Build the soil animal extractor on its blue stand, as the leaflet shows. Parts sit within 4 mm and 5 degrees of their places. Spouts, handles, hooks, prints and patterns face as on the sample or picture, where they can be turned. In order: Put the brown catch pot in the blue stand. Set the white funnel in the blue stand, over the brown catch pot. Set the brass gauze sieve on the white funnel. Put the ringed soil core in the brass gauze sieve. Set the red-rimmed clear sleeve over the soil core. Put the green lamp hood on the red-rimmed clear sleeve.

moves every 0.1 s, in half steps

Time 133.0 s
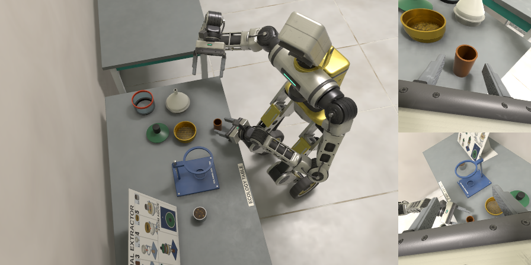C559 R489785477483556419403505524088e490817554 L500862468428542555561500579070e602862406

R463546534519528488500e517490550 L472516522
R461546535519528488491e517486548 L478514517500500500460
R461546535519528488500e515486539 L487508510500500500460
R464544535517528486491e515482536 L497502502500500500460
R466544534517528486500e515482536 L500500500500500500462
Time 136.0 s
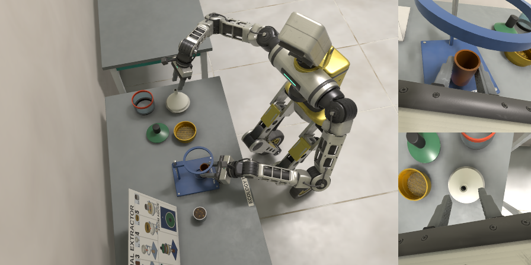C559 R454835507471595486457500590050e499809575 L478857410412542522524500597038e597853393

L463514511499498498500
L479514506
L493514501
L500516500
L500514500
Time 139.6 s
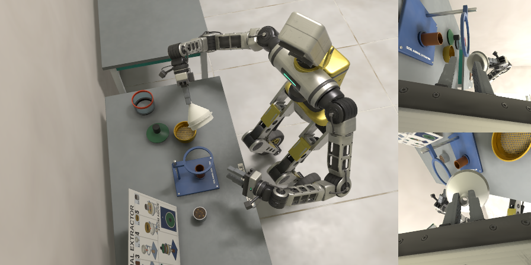C559 R470814465519563425504576565015e492821556 L506830394420513559507405531031e614848384

R525488445472508477500 L507466489534500491500
R524488446472508477500 L504462492532500493500
R524486446473508475500 L500454500531500494500
R524484446473508475500 L495450509523500494500
R526484442472508474500 L489466519513500497500
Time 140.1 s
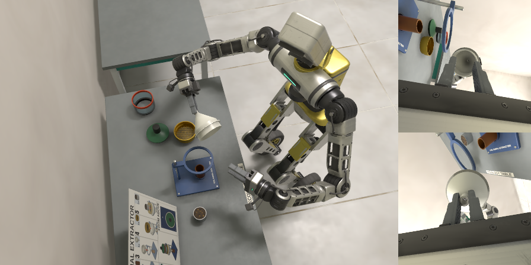C559 R477811449524536410528586542015e495831550 L507818394421501561500400502031e613847383

R528482435473508475500e518544461 L486484524
R530480428478508482500e511534449 L489494516
R532476427486504488500 L498500504500500500500
R527478441494502495500
R518484461
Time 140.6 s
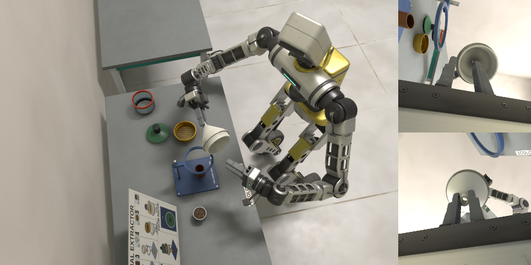C559 R485805431523517404543586526015e497837538 L505816397421500561500400500031e611847383

R509492483
L500500500
hold
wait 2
R500500500499500498500
R498500501
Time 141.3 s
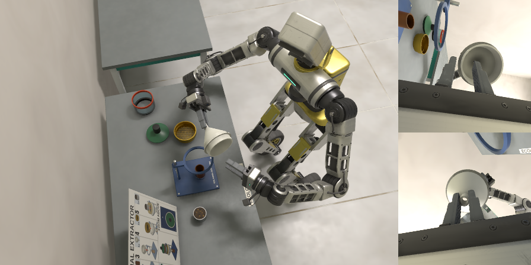C559 R486804429523516404544586525015e496837536 L505816397421500561500400500031e611847383

hold
hold
hold
L493500513
L482500526
L479500532
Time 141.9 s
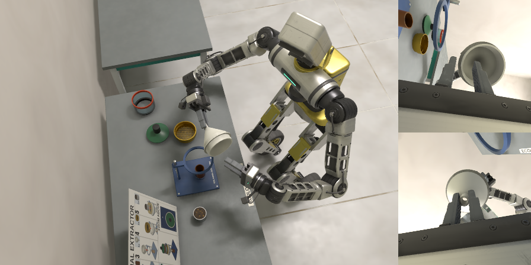C559 R486804429523516404544586525015e497837536 L503816400421500561500400500031e610847383

L480500533
L481500535
L481500535
L483500531
L487500523e486508511
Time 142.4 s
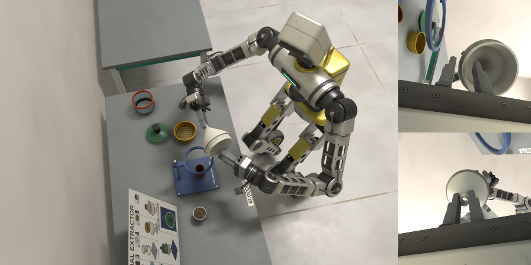C559 R486804429523516404544586525015e497837536 L498816409421500561500400500031e605848385

L494500512e492506509
hold
hold
L499500498500500500469
hold
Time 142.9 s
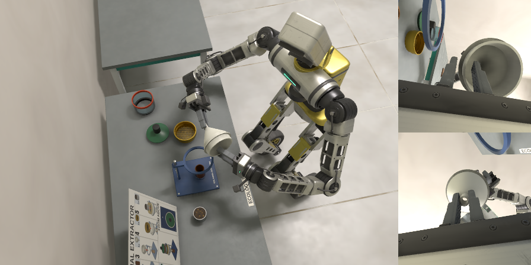C559 R486804429523516404544586525015e497837536 L497816410421500561500400500013e604849386

L500500500
hold
R500500500500500500525
hold
hold
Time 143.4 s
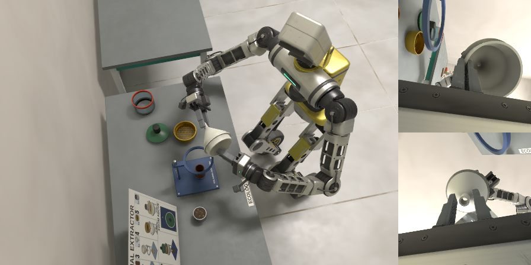C559 R486804429523517404544586526040e496837536 L497816410421500561500400500004e604849386

hold
R497500502 L502500496
R489500519 L511500481497500500500
R480500536 L520498464492502496500
R472504552500498503500 L521494456481504492500
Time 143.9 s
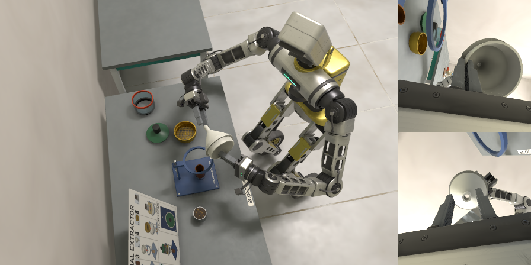C559 R484804433523517404544586525040e497836539 L499816406421503561499400503004e606847384

R467510561504498505500 L517494454471504489500
R468518560511494514500 L509492460466506489500
R475524552518490524497 L504488469465506487500
R479526542522488526500 L495484474465506487500
R483528534524490527500 L490482480466506489500
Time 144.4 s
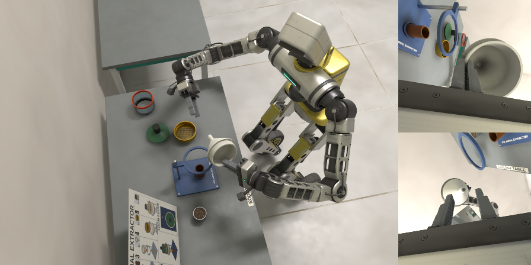C559 R477809447525529408530588536040e495832548 L502814397426528561489405531004e603833373

R485530529522490528500 L483480485466506489500
R485528529522488528500 L480480490465506487500
R485528529524488527500 L476482496465506487500
R485530529524490527497 L474486500467506487500
R487532528522490528500 L474486502467506487500
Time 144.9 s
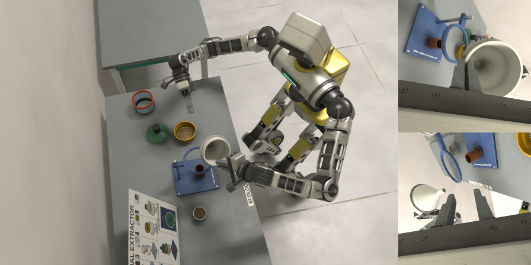C559 R472817456523557421499581558034e492824551 L496809394436558550481425563004e590818369

R487532528522488528500 L472488504466506489500
R485530527521488527500 L472492504466506489500
R484530525522490526497 L471494505465506487500
R485534527524490527500e498492504 L471498508465506487500
R485532527522490528500e498494501 L472502509466506489500
